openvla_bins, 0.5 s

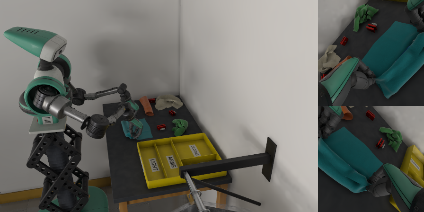R -159 182 1894, -24 90 37, 90 6 43, 0, tips 14 37 125, 20 51 126, 5 48 125, -12 47 122, -28 49 109. L -193 83 2081, -26 86 44, -97 -22 -14, 0, tips 13 -40 125, 20 -50 126, 5 -47 124, -12 -47 122, -27 -49 110. Base. Camera 1069, -3 -88 -47

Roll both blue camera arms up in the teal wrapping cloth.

129 128 129 128 128 128 2 128 121 130 129 134 130 127 133 129 128 132 128 127 131 128 129 128 128 128 128 128 0 127 135 130 129 122 130 127 123 129 128 124 128 127 125 128 128 128 128
